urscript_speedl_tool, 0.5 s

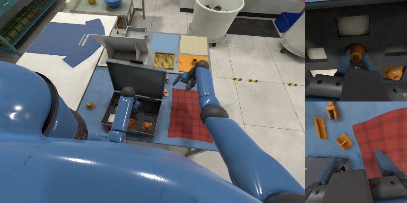R 196 751 514, -33 94 8, 92 34 -21, 94. L -135 840 375, 0 100 0, 89 0 -46, 30. Base. Camera 888, 0 89 46, 100 0 0

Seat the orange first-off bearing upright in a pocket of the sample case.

speedl(in_tool([0.000, 0.000, 0.000, 0.00, 0.00, 0.00]), a=5) # right
rq_move(0) # right
speedl(in_tool([0.000, 0.000, -0.002, 0.00, 0.00, 0.00]), a=5) # left
rq_move(125) # left
set_base([0.000, 0.000, 0.000])
